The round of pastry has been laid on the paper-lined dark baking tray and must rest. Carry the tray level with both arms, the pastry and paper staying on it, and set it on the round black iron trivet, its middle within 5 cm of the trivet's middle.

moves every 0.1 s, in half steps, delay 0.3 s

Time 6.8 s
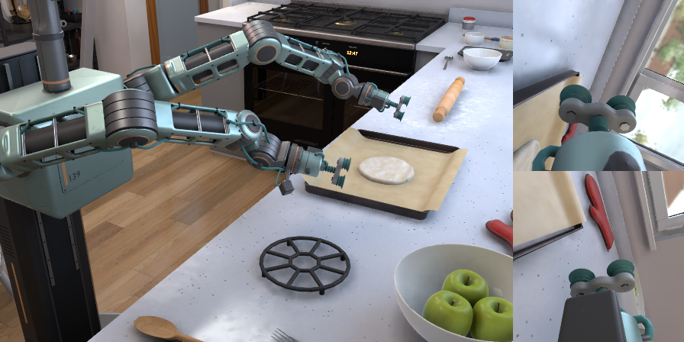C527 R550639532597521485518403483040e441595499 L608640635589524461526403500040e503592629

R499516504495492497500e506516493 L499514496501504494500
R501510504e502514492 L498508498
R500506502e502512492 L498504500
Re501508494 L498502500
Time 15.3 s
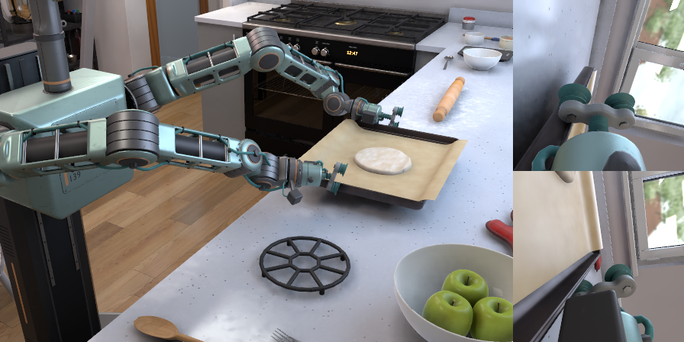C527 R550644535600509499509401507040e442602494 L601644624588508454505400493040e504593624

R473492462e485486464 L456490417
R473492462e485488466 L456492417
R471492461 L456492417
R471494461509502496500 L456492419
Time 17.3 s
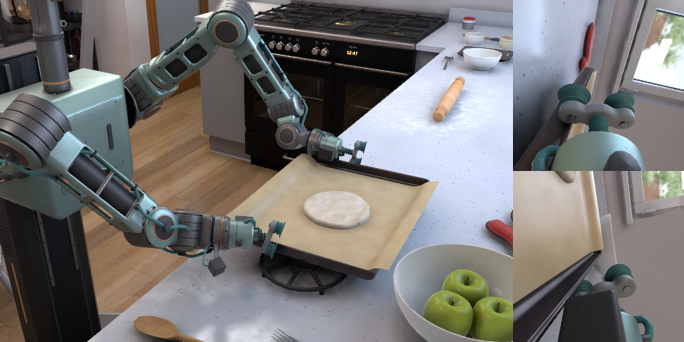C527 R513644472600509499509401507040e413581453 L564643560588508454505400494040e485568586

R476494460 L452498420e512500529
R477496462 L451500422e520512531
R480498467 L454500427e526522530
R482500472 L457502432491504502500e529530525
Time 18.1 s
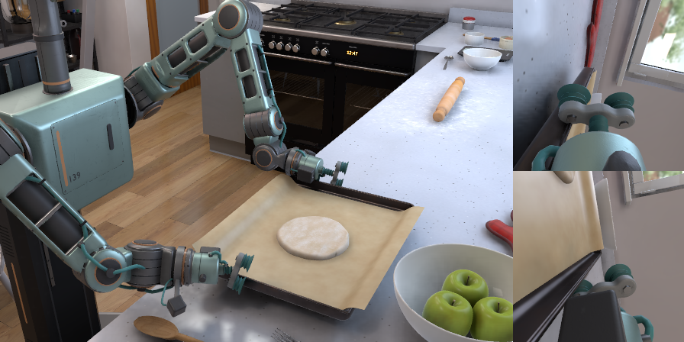C527 R499645448600509499509401506040e398583441 L550644536589508454505400493040e489568596

R500498500 L472502457e520530500
R503496507 L475500464489504502500e516526499
R506496511 L478498469
R509494516 L481496473
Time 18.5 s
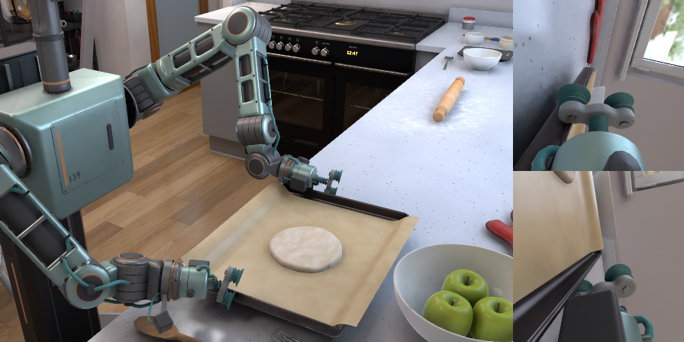C527 R495647441600509499509401506040e394585437 L546646530589508454505400493040e494575598

L482494478
hold
R513492523
hold
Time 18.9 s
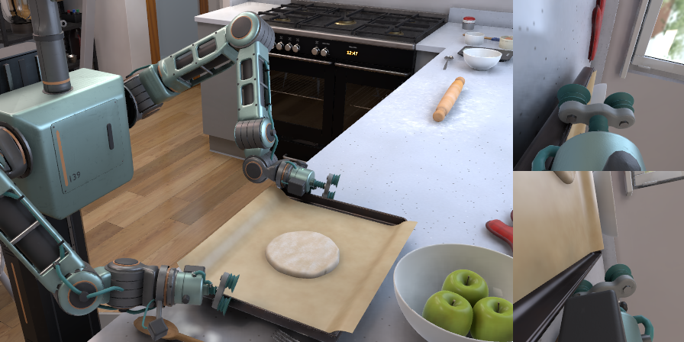C527 R494648439600509499509401506040e393585436 L545647527589507454505400493040e496578598

hold
hold
hold
hold
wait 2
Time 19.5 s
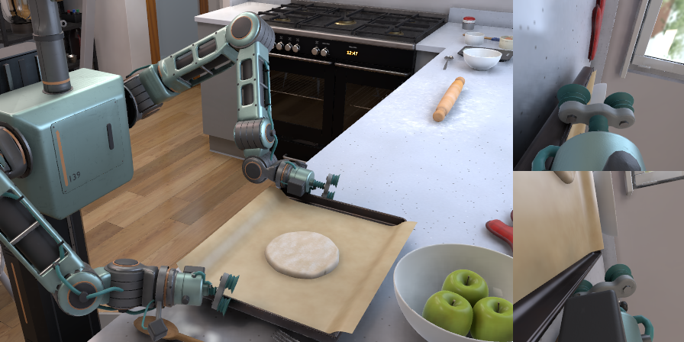C527 R494648439600509499509401506040e393585436 L544647527588507454505400493040e496578598

R513494523 L486496481
R513498523 L486502481
R513502523 L486504481
R513502523 L485506483
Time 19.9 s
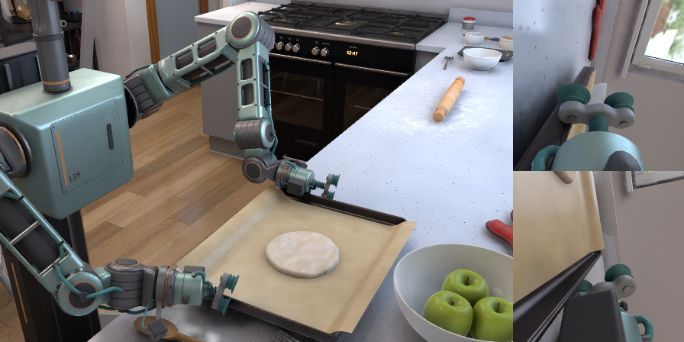C527 R494648439600509499509401506040e393585436 L544647527588507454504400493040e496578598

R513502523 L485506483
R498498502500500500500 L498498502500500500500
hold
hold
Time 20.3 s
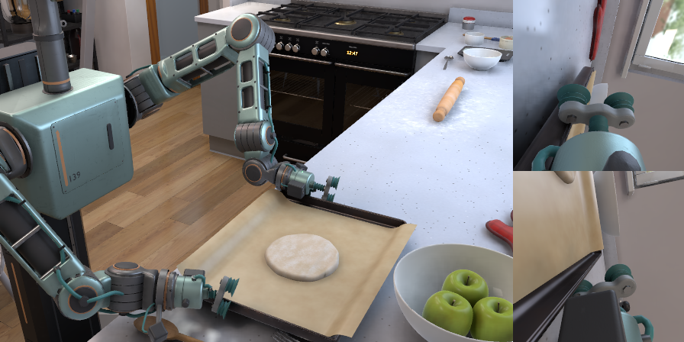C527 R494650439600509499509401506040e393587436 L544648527588507454504400494040e496579596

L500500498
hold
hold
R500500500 L502500500
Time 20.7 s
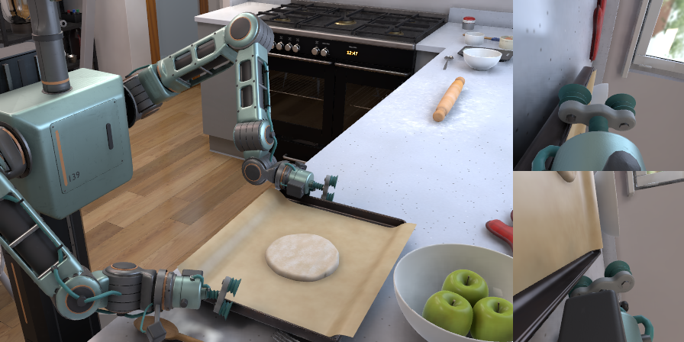C527 R493650438600509500509401508040e393586436 L544648528588507454504400492040e496578596

R499500496 L505498505
R496498489 L508498512
R493496486 L509498516
R487490485 L506490520
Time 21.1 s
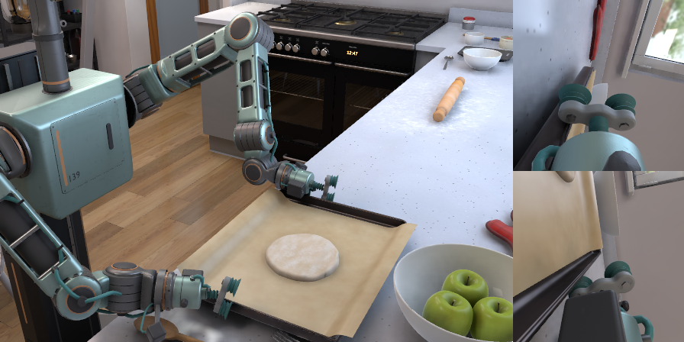C527 R493650438600509499509401507040e393587436 L544648528588507454504400493040e496578596

R481482484 L499480522
R470466487 L489466524
R461452492 L478452526e492474556
R454444496 L467442528e497480573
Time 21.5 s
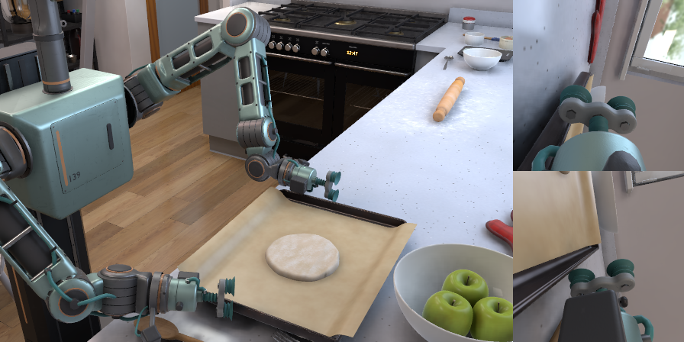C527 R491648435600509499509401507040e391586435 L546646531588507454504400494040e494575596

R451442498 L459444528e501490574
R453450500 L460454522e504504558
R459462499 L466462517e508510541
R469474500 L475472513e506508522
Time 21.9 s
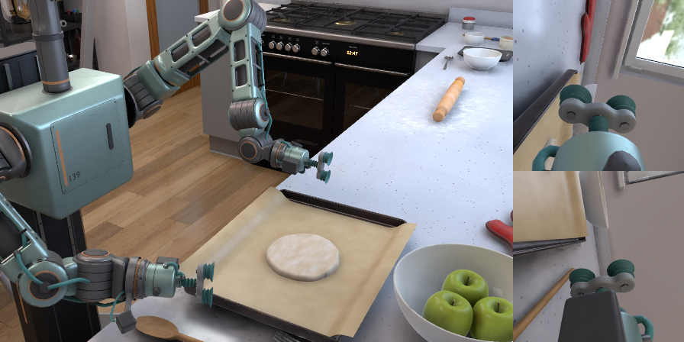C527 R482638433600509499509401507040e381578435 L540636537588507454504400494040e492569606

R480482500 L484482509e505504507
R490492500 L493492505e502504498
hold
hold
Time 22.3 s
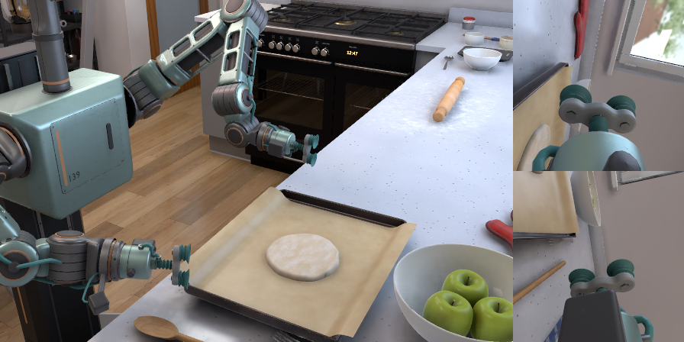C527 R474630433600509499509401507040e370571437 L533628541588507453504400494040e492570616

hold
hold
hold
hold
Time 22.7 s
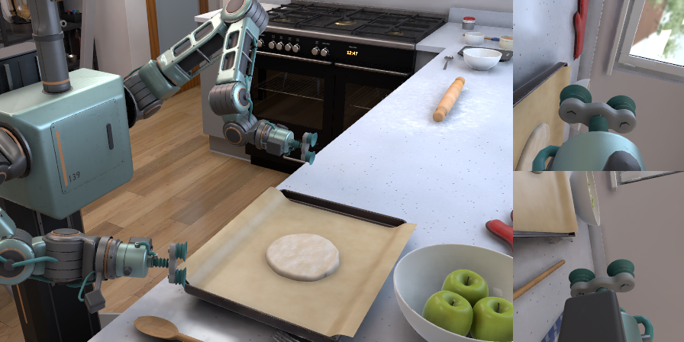C527 R473630433600509499509401507040e369571437 L533628541588507454504400494040e493570616

hold
hold
hold
hold
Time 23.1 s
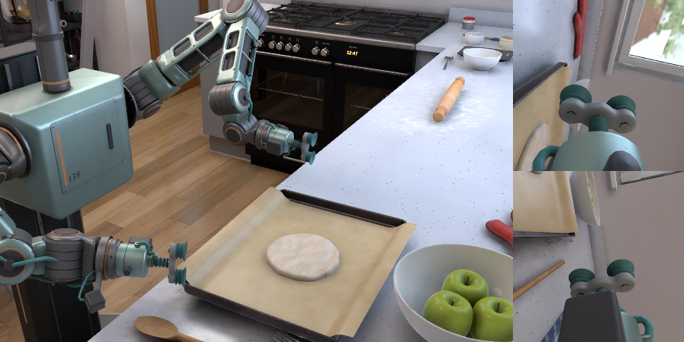C527 R473630433600509499509401507040e369571437 L533628541588507454504400494040e493570616

hold
hold
hold
hold
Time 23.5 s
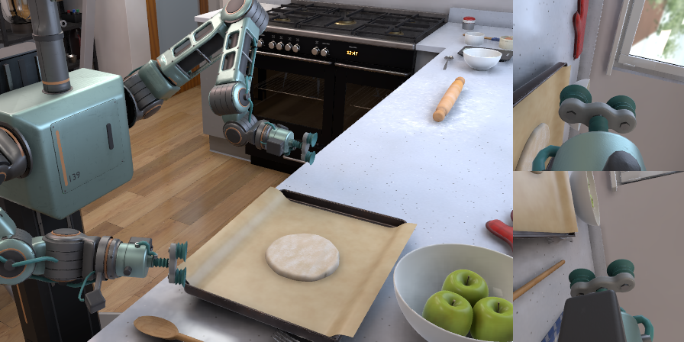C527 R473630433600509499509401507040e369571437 L533628541588507454504400494040e493570616

done
